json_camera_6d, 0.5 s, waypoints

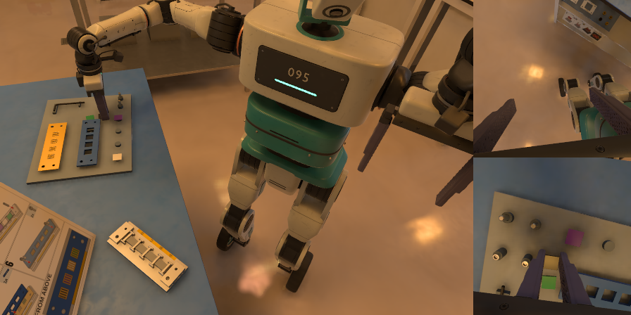R -442 -148 1070, -7 67 74, 32 72 -62, 24. L 297 40 575, -7 67 74, -86 -42 29, 128. Base. Camera 745, 7 -67 -74
{"right": {"position": [-0.442, -0.148, 1.070], "rotation": [0.946, -0.192, 0.261, 0.317, 0.719, -0.619], "gripper": 0.024}, "left": {"position": [0.297, 0.040, 0.575], "rotation": [-0.506, 0.612, -0.607, -0.859, -0.418, 0.294], "gripper": 0.128}, "base": [0.000, 0.000, 0.000]}

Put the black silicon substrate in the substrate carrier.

{"right": {"position": [-0.412, -0.138, 1.003], "rotation": [0.854, -0.338, 0.396, 0.515, 0.657, -0.550], "gripper": 0.019}, "left": {"position": [0.297, 0.040, 0.575], "rotation": [-0.506, 0.612, -0.607, -0.859, -0.418, 0.295], "gripper": 0.128}, "base": [-0.001, 0.000, 0.000]}
